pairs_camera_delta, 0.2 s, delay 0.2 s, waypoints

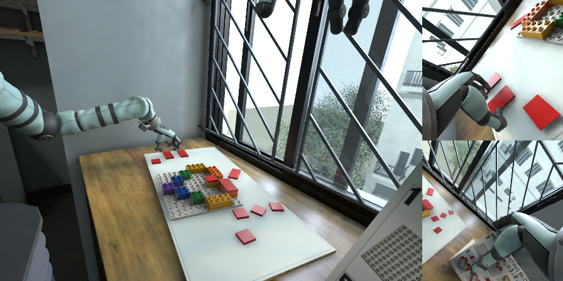R 85 -110 185, -5 94 33, 88 -11 47, 81, tips 13 -10 103, 18 89 104, 3 90 105. L -170 44 846, -6 94 33, -92 8 -38, 27, tips 13 -12 91, 13 -67 92, 6 -36 62. Camera 356, 5 -94 -33

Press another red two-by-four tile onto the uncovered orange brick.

R: position x=+0 y=+0 z=+0 rotation rx=+0.1 ry=+0.0 rz=+0.0 thumb thumb_x=+0 thumb_y=+0 thumb_z=+0 | L: position x=+1 y=+19 z=+7 rotation rx=+0.0 ry=-1.4 rz=-0.5 grip=-8 thumb thumb_x=+1 thumb_y=-5 thumb_z=+0 index index_x=+1 index_y=+5 index_z=+0 middle middle_x=+0 middle_y=+0 middle_z=+0
